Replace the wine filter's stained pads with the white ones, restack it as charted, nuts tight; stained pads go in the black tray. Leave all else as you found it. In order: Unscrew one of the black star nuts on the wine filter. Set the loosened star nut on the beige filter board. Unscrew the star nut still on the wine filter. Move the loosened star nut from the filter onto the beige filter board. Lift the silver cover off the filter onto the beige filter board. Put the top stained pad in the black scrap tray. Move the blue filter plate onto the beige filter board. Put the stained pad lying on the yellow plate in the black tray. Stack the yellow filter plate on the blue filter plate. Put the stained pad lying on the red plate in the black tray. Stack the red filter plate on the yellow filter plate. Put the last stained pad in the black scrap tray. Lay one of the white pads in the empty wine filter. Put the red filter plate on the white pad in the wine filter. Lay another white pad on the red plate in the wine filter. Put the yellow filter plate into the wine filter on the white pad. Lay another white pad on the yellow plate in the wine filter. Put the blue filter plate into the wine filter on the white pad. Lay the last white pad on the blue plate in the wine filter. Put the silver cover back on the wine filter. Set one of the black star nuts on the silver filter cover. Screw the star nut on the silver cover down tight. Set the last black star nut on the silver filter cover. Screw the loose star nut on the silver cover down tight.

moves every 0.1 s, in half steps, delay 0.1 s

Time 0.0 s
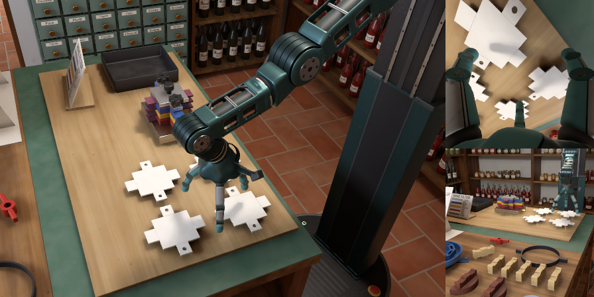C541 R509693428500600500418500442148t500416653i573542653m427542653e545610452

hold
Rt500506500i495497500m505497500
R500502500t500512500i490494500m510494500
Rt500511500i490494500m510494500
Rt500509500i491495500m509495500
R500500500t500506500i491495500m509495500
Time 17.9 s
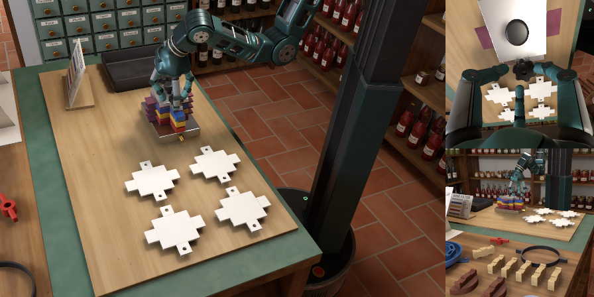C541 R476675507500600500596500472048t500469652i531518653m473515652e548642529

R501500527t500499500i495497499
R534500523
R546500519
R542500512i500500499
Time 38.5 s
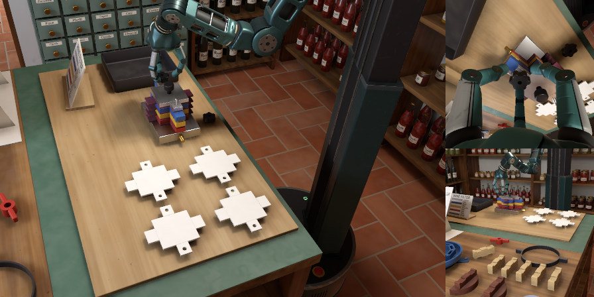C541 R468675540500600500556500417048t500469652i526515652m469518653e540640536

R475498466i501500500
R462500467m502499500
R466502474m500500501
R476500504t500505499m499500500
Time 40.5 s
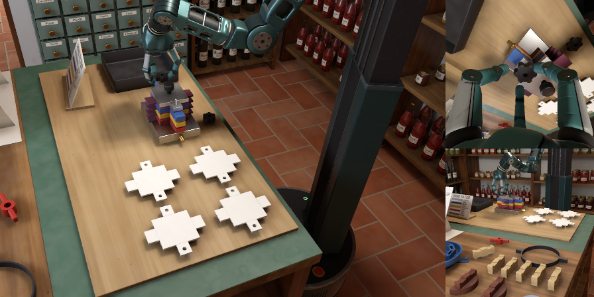C541 R462675538500600500556500417048t500470652i531518653m473516652e534636535

R541502496i496497499
R548502484i498499500
R540500484
R509500475m504497500
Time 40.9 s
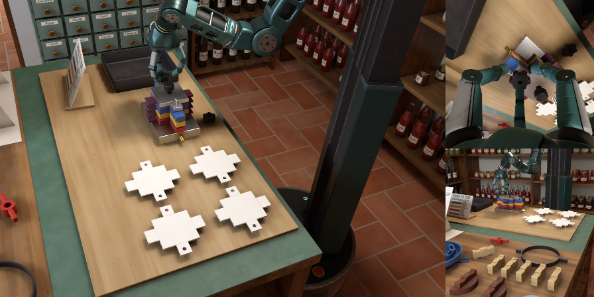C541 R468675540500600500556500417048t500469653i527515652m469518653e540639536

R475500466i501500500m504497500
R462500467m502499500
R466502474
R479502504m499500500
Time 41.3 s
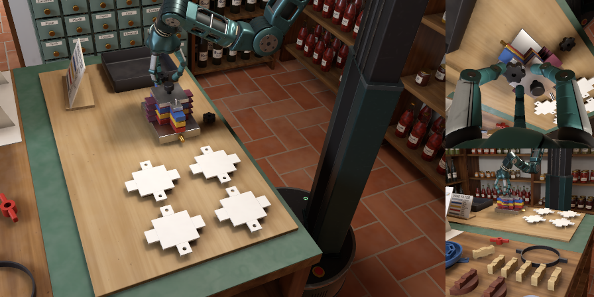C541 R466675534500600500556500417048t500465653i527516652m474515653e537638533

R487498532t500504499
R497498534t500502499
Rt500500499
Rt500499500i497498499
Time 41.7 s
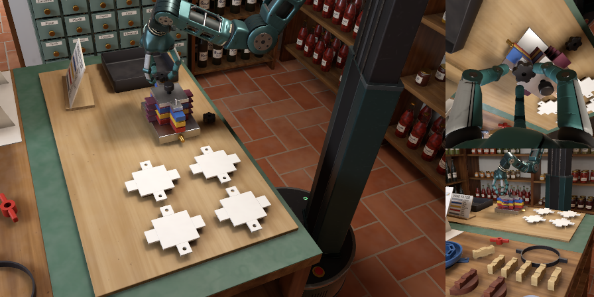C541 R463675537500600500557500417047t500470652i529517653m473516653e535637534

R497500503
hold
Ri496498499
R499500501
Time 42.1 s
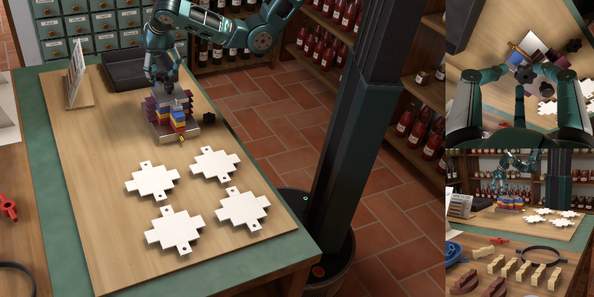C541 R463675538500600500556500417048t500469652i529517653m473516653e535637535

R494500514i495497499
R493500524
R515500513i495497499
R541500496
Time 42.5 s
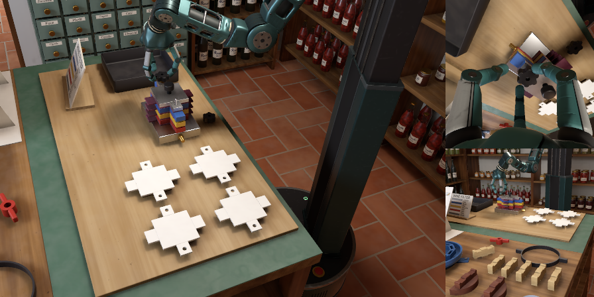C541 R462675540500600500557500418047t500469652i528516653m473516653e534637536

R550500488i499499500
R538500488i502501500
R507500476m504497498
R475500463m505497498
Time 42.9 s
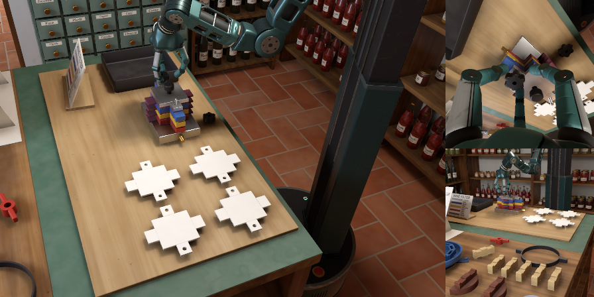C541 R470675539500600500556500417047t500469652i525514652m470518653e541640536

R462500464m502499499
R466502474m500500501
R476502507t500505499
R482498536t500504499
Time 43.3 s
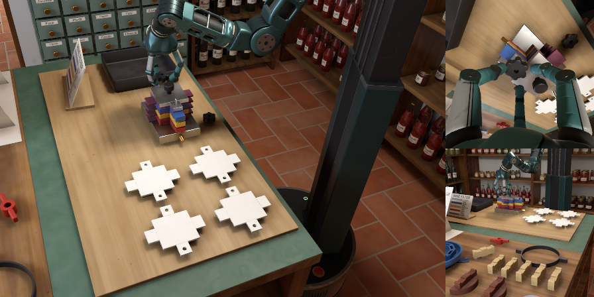C541 R464675533500600500556500417047t500466653i527515652m473515652e536637533

R489498549
R494498542t500499500
R517500520
R541502496i496498500
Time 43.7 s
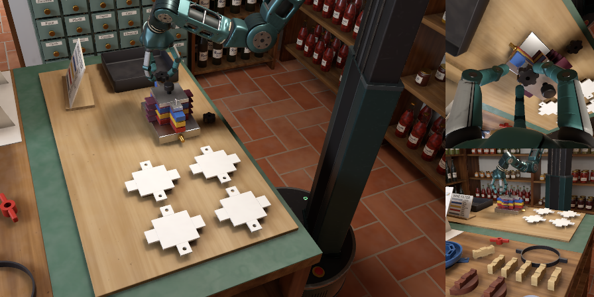C541 R462675540500600500557500418048t500469652i530517653m473516653e534636536

R550500485i498499500
R540500484
R509500475i501500500m505497498
R475500466
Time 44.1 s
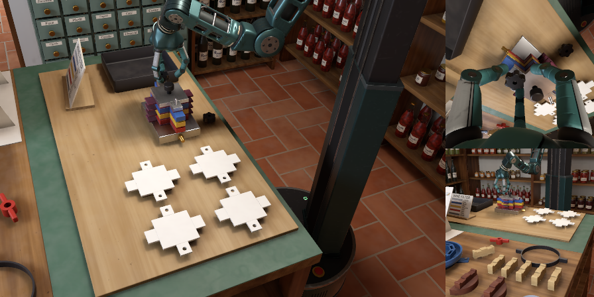C541 R470675539500600500556500417048t500468652i527515653m470517654e541640536

R462500467m502499499
R466502474t500503500m499500500
R474502505t500505500
R482498536
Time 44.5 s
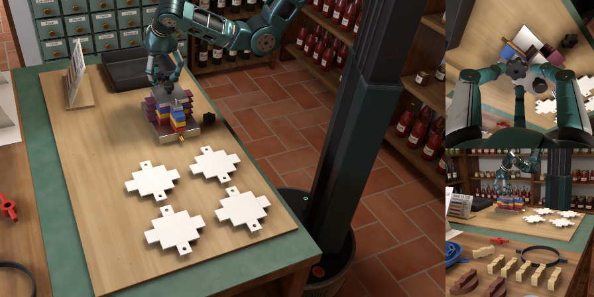C541 R464675533500600500556500417048t500466653i527516653m474515652e536637533

R489498549
R495498541t500500499i497498499
R520500517
R540502495t500499500
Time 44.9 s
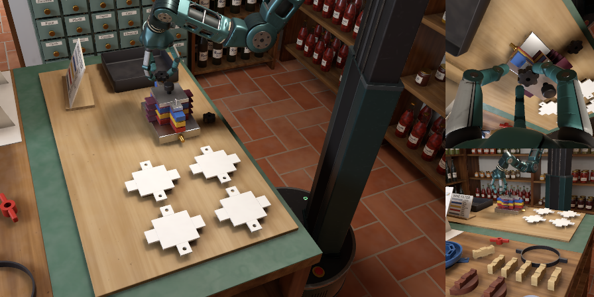C541 R462674541500600500557500418047t500470653i529517653m473516652e534636536

R526502478
R502500476
R492498486m502499500
hold
